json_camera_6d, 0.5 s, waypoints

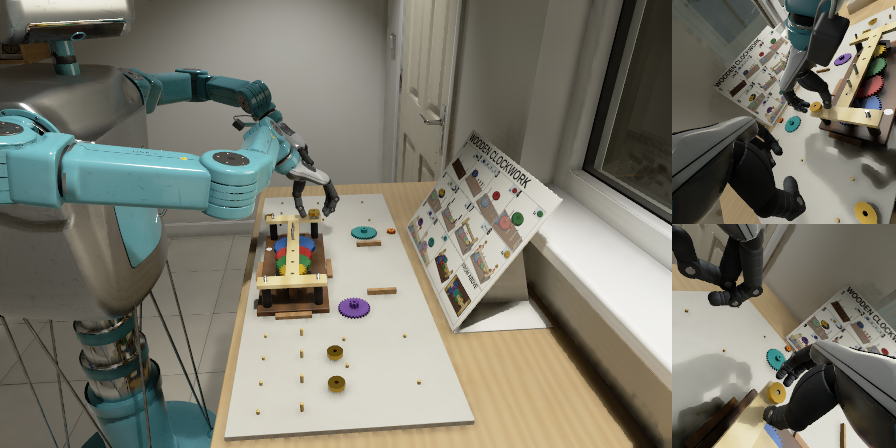R -52 -32 1101, 2 89 45, 97 -13 21, 40, tips 15 20 124, 24 74 125, 7 74 126. L -114 -128 1203, 1 89 45, -93 -15 32, 22, tips 16 -21 107, 17 -73 108, 6 -43 74. Base. Camera 564, -1 -89 -45
{"right": {"position": [-0.052, -0.032, 1.101], "rotation": [-0.247, -0.435, 0.866, 0.969, -0.129, 0.211], "gripper": 0.040, "thumb": [0.015, 0.020, 0.124], "index": [0.024, 0.074, 0.125], "middle": [0.007, 0.074, 0.126]}, "left": {"position": [-0.114, -0.128, 1.203], "rotation": [-0.356, 0.425, -0.832, -0.935, -0.148, 0.324], "gripper": 0.022, "thumb": [0.016, -0.021, 0.107], "index": [0.017, -0.073, 0.108], "middle": [0.006, -0.043, 0.074]}, "base": [0.000, 0.000, 0.000]}

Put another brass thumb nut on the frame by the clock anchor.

{"right": {"position": [-0.052, -0.047, 1.076], "rotation": [-0.247, -0.435, 0.866, 0.969, -0.129, 0.211], "gripper": 0.040, "thumb": [0.015, 0.020, 0.125], "index": [0.024, 0.074, 0.125], "middle": [0.007, 0.074, 0.126]}, "left": {"position": [-0.112, -0.131, 1.196], "rotation": [-0.356, 0.425, -0.832, -0.935, -0.148, 0.324], "gripper": 0.023, "thumb": [0.016, -0.021, 0.107], "index": [0.016, -0.073, 0.108], "middle": [0.006, -0.043, 0.074]}, "base": [0.000, 0.000, 0.000]}
